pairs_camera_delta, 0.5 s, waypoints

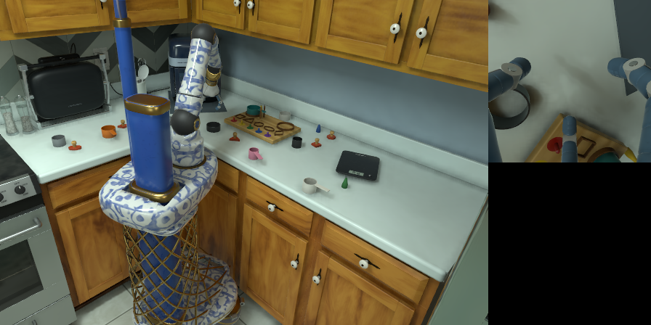R -195 -304 1907, -22 63 75, 59 -52 61, 89, tips 0 -53 147, 45 26 147, -46 26 147. Base. Camera 795, 4 -87 -50

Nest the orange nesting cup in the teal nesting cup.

position x=-179 y=+37 z=-61 rotation rx=-3.0 ry=+6.0 rz=+2.1 grip=+1 thumb thumb_x=+0 thumb_y=+0 thumb_z=+1 index index_x=+0 index_y=+1 index_z=+0 middle middle_x=+0 middle_y=+0 middle_z=+0 | base forward=+0 left=+0 turn_left=+0.0
